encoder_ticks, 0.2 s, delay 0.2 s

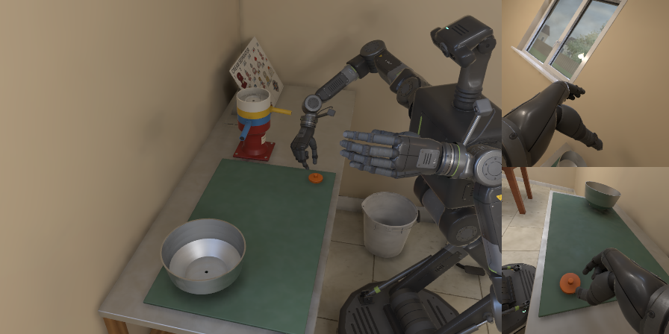R joints 35 92 -61 110 128 -40 -40, 322 -343 67, -22 30 -93, 79 61 0, 17, tips 15 24 124, 15 69 126, 6 43 74, -10 40 66, -21 39 60. L joints 51 64 12 126 65 -64 95, 414 308 601, 66 -75 -10, -72 -59 -36, 96, tips 15 12 123, 21 -106 124, 4 -106 125, -13 -107 122, -28 -104 102. Torso joints 299. Base. Camera 718 999 1064, -10 -80 -59, -99 15 -3
2451,3094,1355,3298,3501,1594,1596,17,15,24,124,15,69,126,6,43,74,-10,40,66,-21,39,60,2634,2776,2180,3479,2782,1316,3126,96,15,12,123,21,-106,124,4,-106,125,-13,-107,122,-28,-104,102,299,0,0,2048

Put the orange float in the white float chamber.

2426,3084,1334,3327,3475,1650,1604,17,15,24,124,15,69,126,6,43,74,-10,40,66,-21,39,60,2634,2776,2180,3479,2782,1316,3126,96,15,12,123,21,-106,124,4,-106,125,-13,-107,122,-28,-104,102,299,0,0,2048
